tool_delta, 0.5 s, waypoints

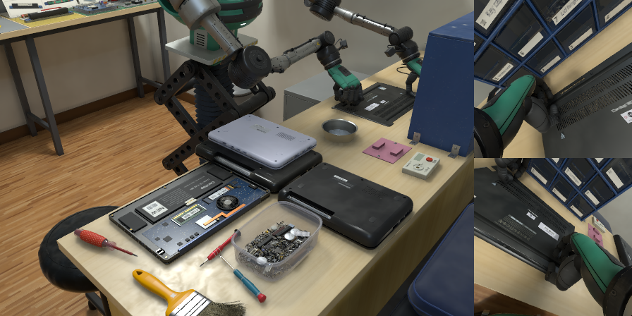R 350 582 1299, 1 100 0, 71 0 -70, 6, tips 18 32 106, 18 62 107, 6 43 74, -10 40 66, -21 39 59. L 602 585 1339, 1 100 -1, -71 1 70, 6, tips 17 -32 106, 18 -62 107, 6 -43 74, -10 -40 66, -21 -39 60. Base. Camera 584, -1 51 86, 100 2 0

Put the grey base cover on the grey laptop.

R500500501500500500494t500503500i501492500m500500500r500500501l501500500 L500500501500500500495t500495500i501508501m500500500r500500500l500500500 B500500500
